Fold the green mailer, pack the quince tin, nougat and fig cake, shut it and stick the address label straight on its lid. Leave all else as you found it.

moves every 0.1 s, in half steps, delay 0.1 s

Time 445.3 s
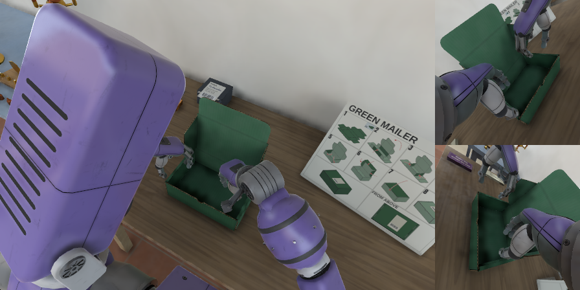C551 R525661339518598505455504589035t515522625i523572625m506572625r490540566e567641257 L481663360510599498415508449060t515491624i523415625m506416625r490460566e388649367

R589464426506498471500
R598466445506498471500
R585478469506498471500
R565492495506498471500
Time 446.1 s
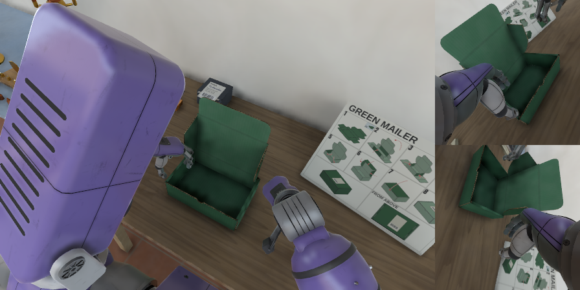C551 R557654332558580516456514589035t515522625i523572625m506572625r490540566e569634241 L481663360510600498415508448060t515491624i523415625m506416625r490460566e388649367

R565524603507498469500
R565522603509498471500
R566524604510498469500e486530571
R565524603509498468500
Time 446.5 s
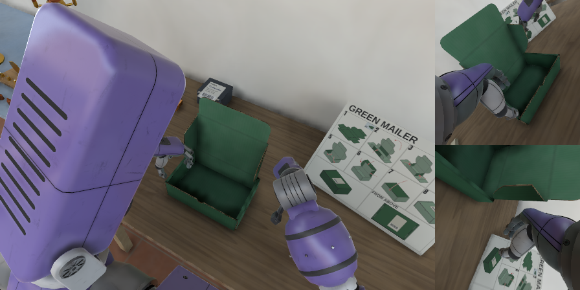C551 R572659355574565520459519589035t515522625i523572625m506572625r490540566e566643258 L481663360510600498415507448060t515491624i523415625m506416625r490460566e388649367

R561522598509496471500
R556522592509496474500
R544516571505498479500
R527510545504498486500
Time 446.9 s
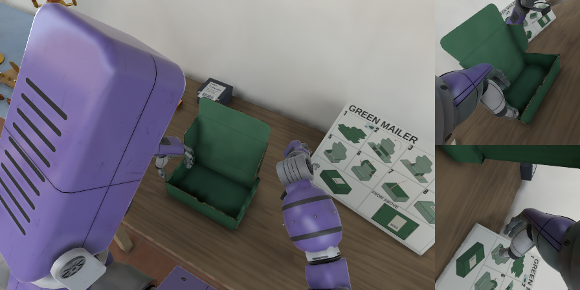C551 R586663375585547524462523590035t515522625i523572625m506572625r490540566e562647272 L481663360510600498415507448060t515491624i523415625m506416625r490460566e388649367

R511506522503498492500
hold
R499500501
hold
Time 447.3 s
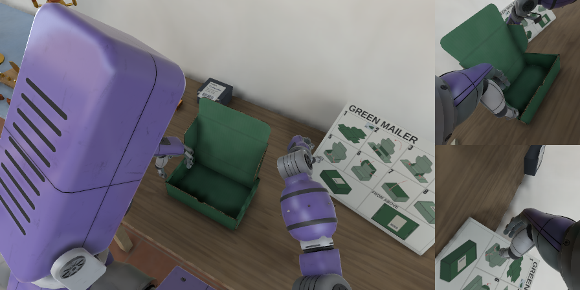C551 R589664379587543526462523590035t515522625i523572625m506572625r490540566e561647273 L481663360510599498415508449060t515491624i523415625m506416625r490460566e388649367

hold
hold
hold
R497500500
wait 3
Rt504501500i501505500m500501500
Rt528515497i502523499m500512502r500499506
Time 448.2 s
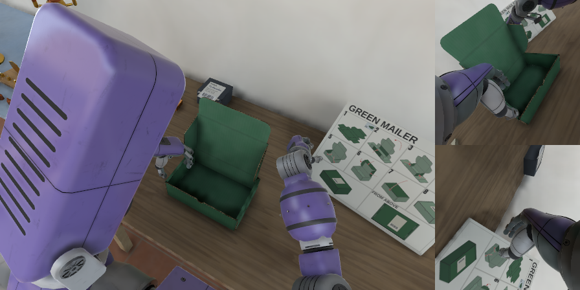C551 R588664379587543526462523590035t515522625i523572625m506572625r490540566e561647273 L481663360510600498415507449060t515491624i523415625m506416625r490460566e388649367

Rt548536485i503545492m500532503r499509533
Rt548555469i502561476m499565488r495550553
Rt522563457i501547474m498565477r493594532
Rt494552461m498546475r494596498
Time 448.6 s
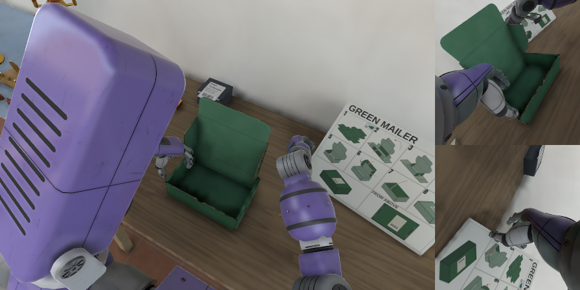C551 R588664379587543526462523590046t569563605i527627613m506621624r488563614e561647273 L481663360510600498415507449060t515491624i523415625m506416625r490460566e388649367

Rt484530478r496560477
Rt492509493i500499500m500505495r499516488
Rt497501500i499483511m500491507r500501498
Rt502497503i497460513m500466516r502481511
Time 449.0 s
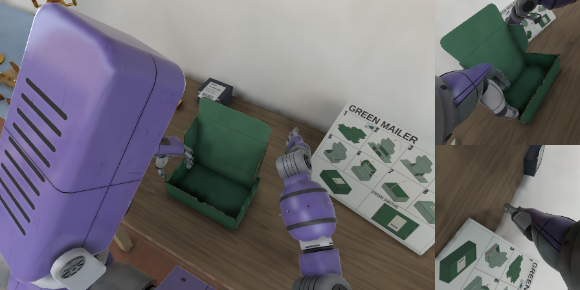C551 R588664379587543526462523590028t559602575i526639601m504651604r483641601e561647273 L481663360510600498415508449060t515491624i523415625m506416625r490460566e388649367

Rt504495504i497451505m500445511r503457512
Rt505495503i498459495m500450501r504445504
Rt504496501i499479494m500468494r502459495
Rt502498500i500492497r501479493
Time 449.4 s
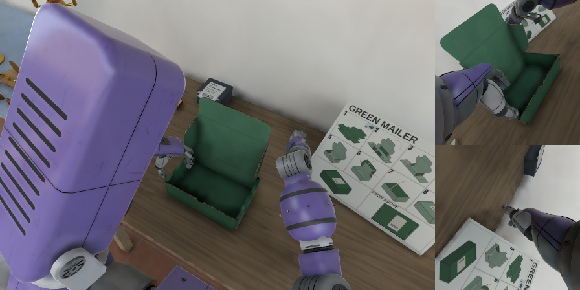C551 R588664379587543526462523590000t563597579i523586607m504594616r486591612e561647273 L481663360510599498415508449060t515491624i523415625m506416625r490460566e388649367

Rt501499501i500497498m500493497r500492496
hold
R508506506i500499499
R522516518
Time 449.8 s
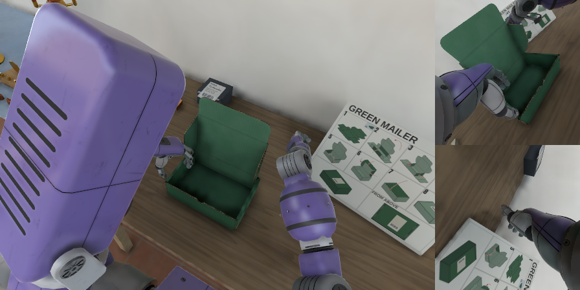C551 R588664379587543526462523590000t565596580i523581605m504584612r487578606e561647274 L481663360510599498415508449060t515491624i523415625m506416625r490460566e388649367

R535528530
R545536538
R549540540
R549536534
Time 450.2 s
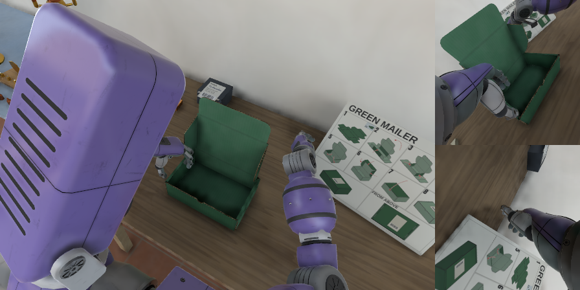C551 R597670386587543525462523590000t564596580i523581605m504584612r487578605e558648281 L481663360510600498415507448060t515491624i523415625m506416625r490460566e388649367

R543526515500500500500
R536510492
R531502478
R526500475
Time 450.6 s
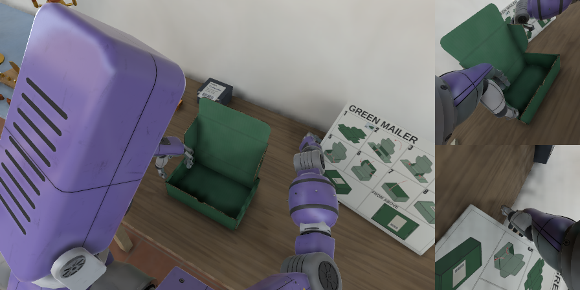C551 R606675387587543525463523590000t564596580i523581605m504584612r487578605e559647282 L481663360510599498415508449060t515491624i523415625m506416625r490460566e388649367

R513498478
R497496481500498500500
R486496478500494500500
R478496472500490500500
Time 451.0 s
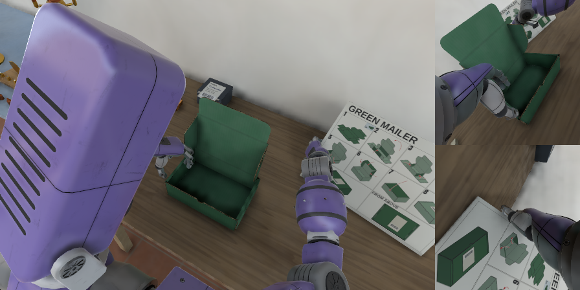C551 R607674383586543526461523589000t564596580i523581605m504584612r487578606e561647276 L481663360510599498415507449060t515491624i523415625m506416625r490460566e388649367

R475498469500490500500
R475500469500488500500
R475500469501488501500
R474500467501488501500
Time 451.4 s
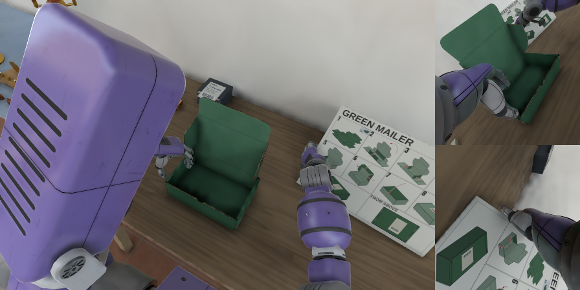C551 R601674376584543534454523586000t564596580i523581605m504584612r487578606e564647266 L481663360510599498415507449060t515491624i523415625m506416625r490460566e388649367

R473500470500488500500
R473500470500488500500r500500501
R476500470500488500500
R480500475500490500500
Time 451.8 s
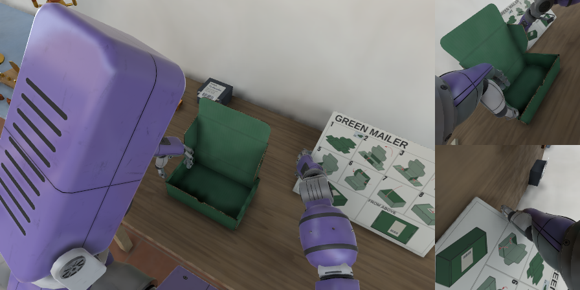C551 R595674370580543541446522581000t564596580i523581605m504584612r487578606e565645257 L481663360510599498415507449060t515491624i523415625m506416625r490460566e388649367

R487500485500494500500
R495500494r500500499
hold
R500500500
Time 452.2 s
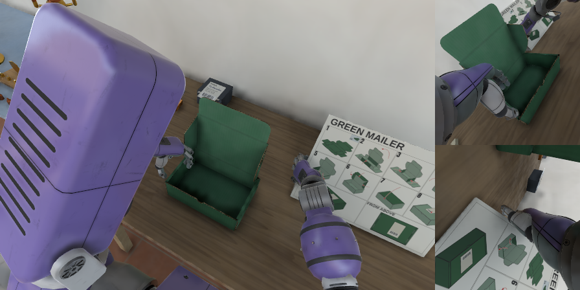C551 R593674367579543544443523579000t564596580i523581605m504584612r487579606e566644254 L481663360510600498415507449060t515491624i523415625m506416625r490460566e388649367

hold
R497500503 L499500499497498503500t500506500i500495500m500494500
R490500506e502496509 L493500498495496510500t500508500i500492500m500492500
R482502513e499500511 L486500496493494519500
R475502517e495510515 L479502495490492528500
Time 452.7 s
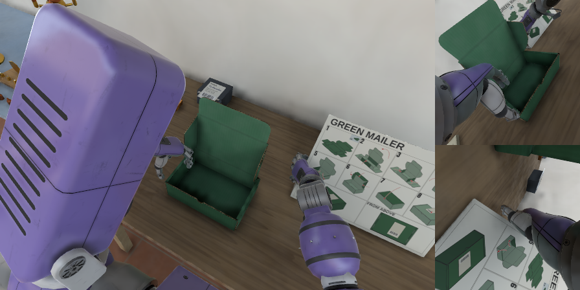C551 R591674369579543544443523579000t564596580i523581605m504584612r487578606e566644256 L479663360502600495416499446074t515498625i523408626m506409625r490460566e391647368

R473502518 L468502497487490533500
R478502514 L454502503485488532500e505460517
R483492502 L445502514486488526500e472454511
R484480485 L435502526489488518500
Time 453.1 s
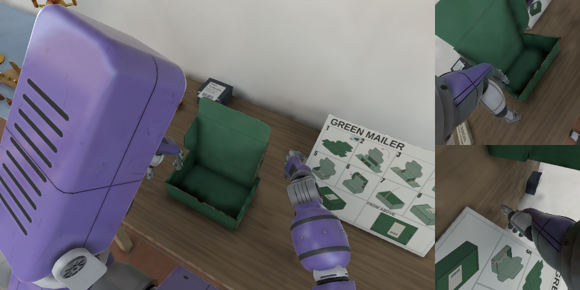C551 R586674371579543544443523579000t564596580i523581605m504584612r487578606e565646258 L469664360481597484424475440076t515499625i523407625m506408625r490460566e392640371

R479470468500502503500 L434504540495488510500
R472462453500504506500 L442506552504488499500
R468466449502512517500 L450504561510486491500
R463480450505524536500 L455504567515486484500
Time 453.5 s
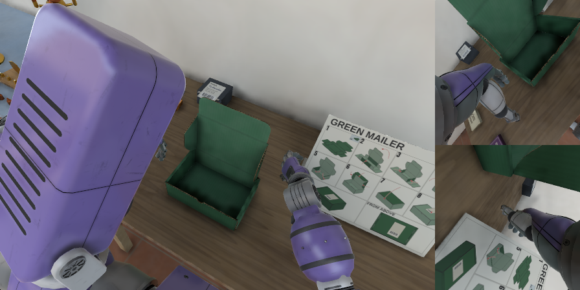C551 R580667362578547541445519582000t564596580i523581605m504584612r487578606e566643251 L456665371482597483430476433076t515499625i523407625m506408625r490460566e376637367

R462494454506532551500 L463504573518486481500
R464500457505536554500 L473504575518488484500
R466502458505538557500 L486502577513490488500
R466504456507538558500 L497500581510490491500
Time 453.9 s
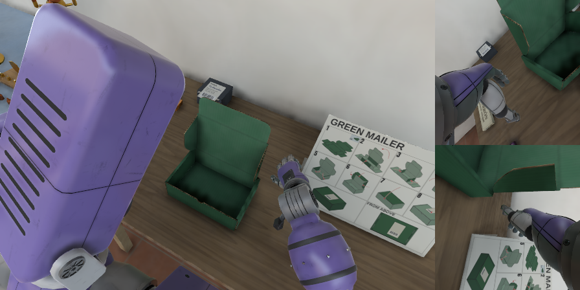C551 R571667352562574526466496594000t564596580i523581605m504584612r487578606e566643246 L450666388495600494434492425076t515499625i523407625m506408625r490460566e364634361

R466506456505538557500 L502498581509492495500
R466506456505538557500 L506498575507494496500
R466504456505538557500e501482462 L505498563506494495500
R466506453507538558500 L503498546504496496500
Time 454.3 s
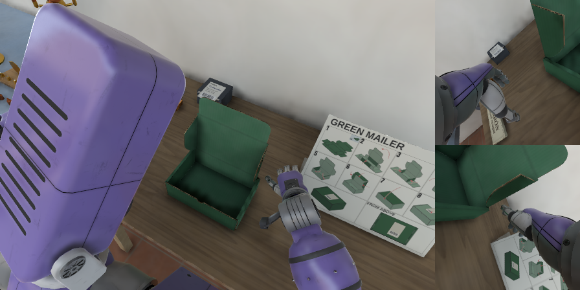C551 R562669341531594517499483599000t564596580i523581605m504584612r487578606e566641238 L451665404499600498438498421076t515499625i523407625m506408625r490460566e368636362

R468506459506534551500 L503500524504498499500
R478504469505526539500 L502500509
R486502481503516524500
R493502493499506511500
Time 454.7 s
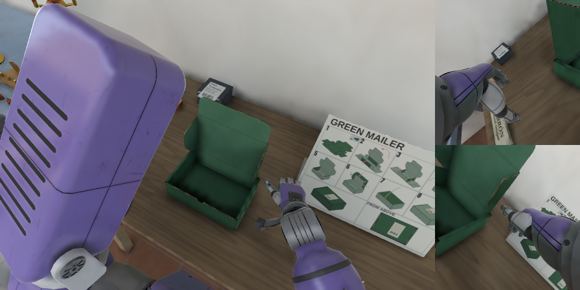C551 R556670334505598517524482595000t564596580i523581605m504584612r487578606e565636230 L452665408500600500439500421076t515499625i523407625m506408625r490460566e369636363

hold
R500500500500500500500
hold
hold
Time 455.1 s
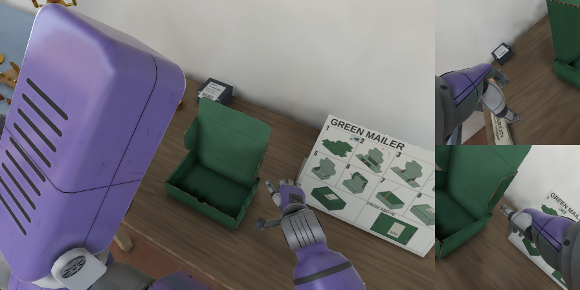C551 R555670334504598517525483595000t564596580i523581605m504584612r487578606e565636230 L452665407500600500439500421076t515499625i523407625m506408625r490460566e369636363

hold
hold
L499500499
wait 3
Rt502497502i500501503
Rt511478515i500506512m501503503r500495499
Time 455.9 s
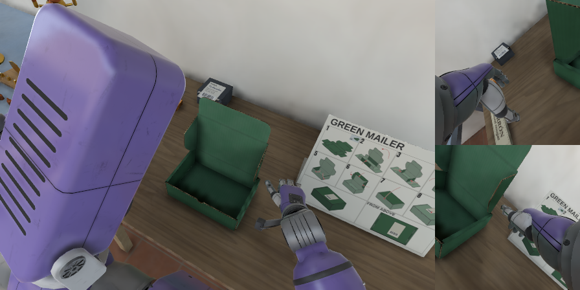C551 R555670334504598517525483595000t564596580i523581605m504584612r487578606e565636230 L452665407500600500439500421076t515499625i523407625m506408625r490460566e368636363

Rt506447533i500516518m501510508r501480491
Rt479419542i501526514m501517512r502467476
Rt443413529i501517507m501517510r503469465
Rt450440513m501509505r502482471
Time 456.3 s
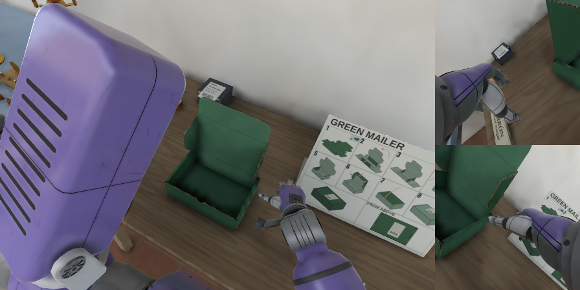C551 R555670334504598517525483595052t564534619i524604624m505598622r488552590e565636230 L452665407500600500439500421076t515499625i523407625m506408625r490460566e368636363

Rt465468499m501506502
Rr501498494
Rt493496498m500502500
hold
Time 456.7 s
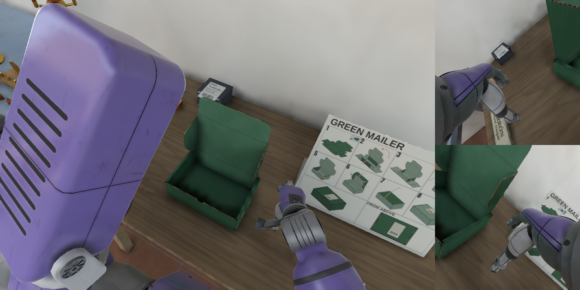C551 R555670334504598517525483595096t518488623i524603625m506607625r490540567e565636230 L452665407500600500439500421076t515499625i523407625m506408625r490460566e368636363

B500502497
B500508489
B500516479
B501523469
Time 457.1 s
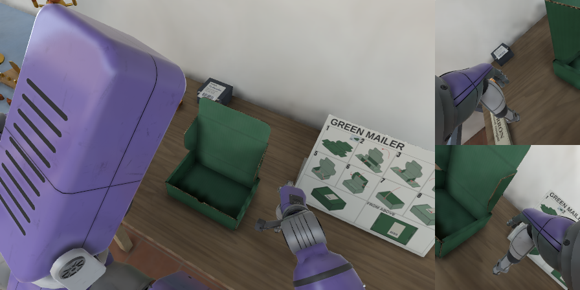C551 R556670332504598517527483595096t515488623i524603625m506606625r490540566e561636227 L454665408500600500437500422076t515499625i523407625m506408625r490460566e369636367

R497500503 B501527463
B501530459
B501530460
B501527462
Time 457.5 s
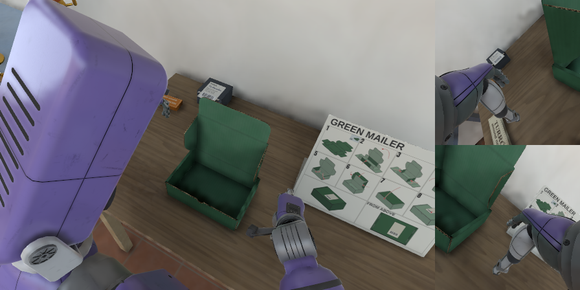C551 R553670326506598516537483591096t515488623i524603625m506606625r490540566e546636220 L460665412500600500429500430076t515499625i523407625m506408625r490460566e372636381

B501522469
B501515479
B500507491
hold
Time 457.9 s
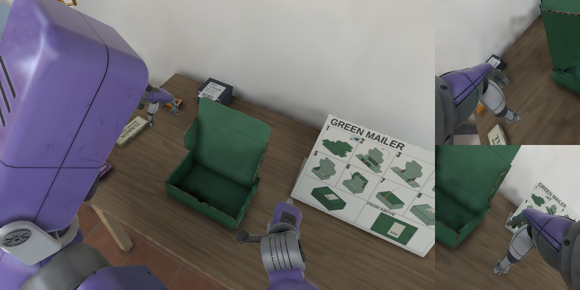C551 R550670321508598515545483588096t515488623i524604625m506606625r490540566e537636217 L465665415500600500423500436076t515499625i523407625m506408625r490460566e374636390

hold
hold
hold
Ri500502499
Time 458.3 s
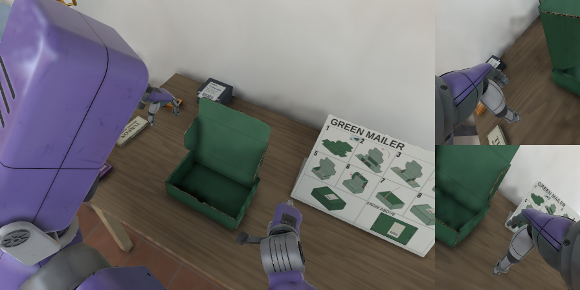C551 R551670321508598515545483588096t515488623i524604625m506606625r490540566e538636217 L465665415500600500423500436076t515499625i523407625m506408625r490460566e374636389

hold
hold
hold
hold
hold
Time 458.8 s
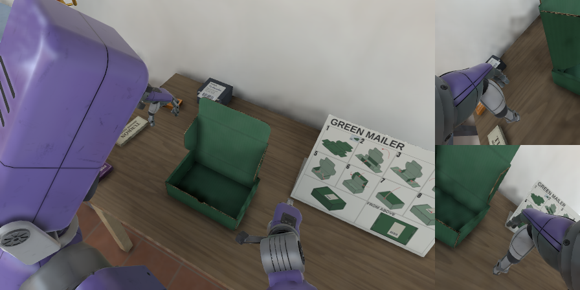C551 R551670321508598516545483588096t515488623i524602626m506606625r490540566e538636217 L465665415500600500423500436076t515499625i523407625m506408625r490460566e374636389

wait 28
L499504514500496500500t500504500i500496500m500495500
L497510532500492500500t500510500i500490500m500490500
L493518561500486500500t500511499i500489499m500488500
L491524587500480500500
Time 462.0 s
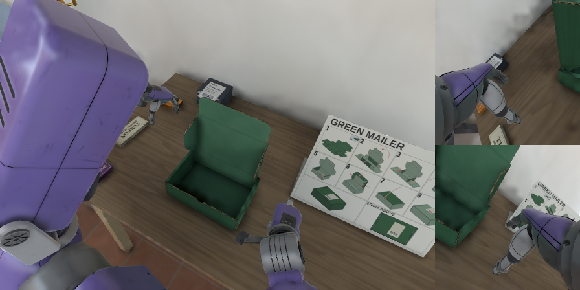C551 R551670321508598516545483588096t515488623i524602626m506606625r490540566e537636217 L464667422500600500427500431094t515508624i523397625m506399625r490460566e375637390

L488528605500474500500
L487532614501472498500
L487532617501472498500
L487532617503470500500
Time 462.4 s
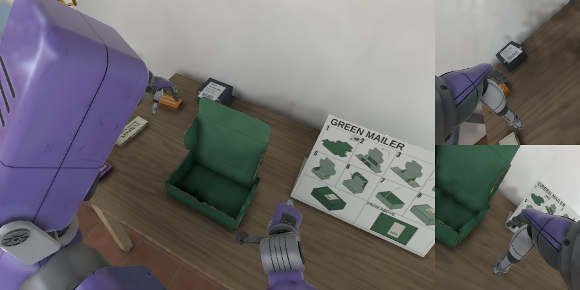C551 R551670321508598515545483588096t515488623i524602626m506606625r490540566e537636217 L462674446500600499442499418096t515510624i523399626m506395625r490460566e383640391

L489530611503472500500
L490528603503474500500
L491522577502480501500
L494514550503488502500
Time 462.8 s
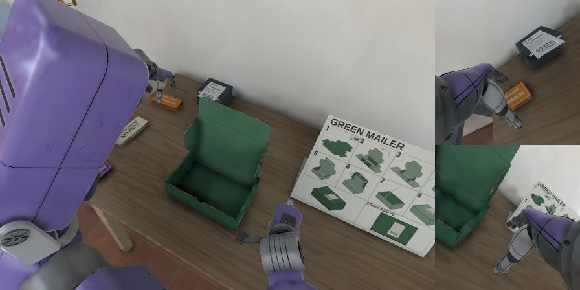C551 R551670321508598515545483588096t515488623i524602626m506606625r490540566e538636217 L460680467500600498458498409096t515510624i523399626m506395625r490460566e397640393

L499504526504494501500
hold
hold
L500500500
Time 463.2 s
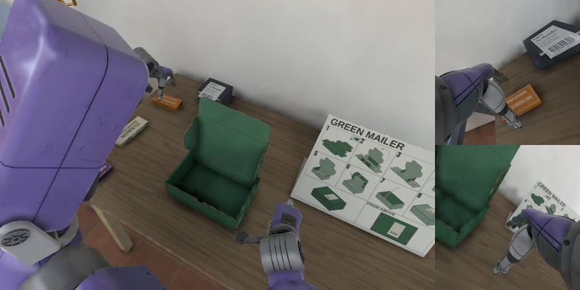C551 R551670321508598516545483588096t515488623i524602626m506606625r490540566e538636217 L460681471500600500461500408096t515510624i523399626m506395625r490460566e399639393

hold
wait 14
L499518502t500495501i501499500m500502500
L500536503t500489501i501504500m500508500
L500552503t500486501i501508500m500512500
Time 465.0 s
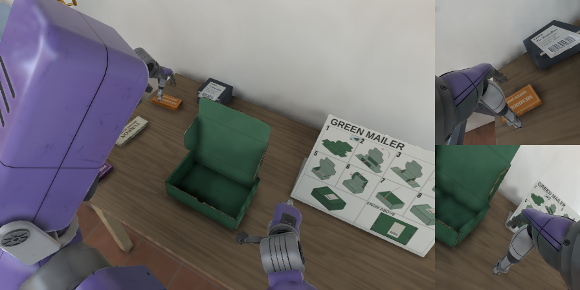C551 R551670321508598516545483588096t515488623i524602625m506606625r490540566e537636217 L459684471500600500461500408095t515508624i523399626m506396625r490460566e400641393

L499556502500502500500t499488500i500509499m500512500
L499546502t499490500i500508499m500512500
L500528500t500489500i500509500m500512500
L500512500t500488500i500511500m500512500
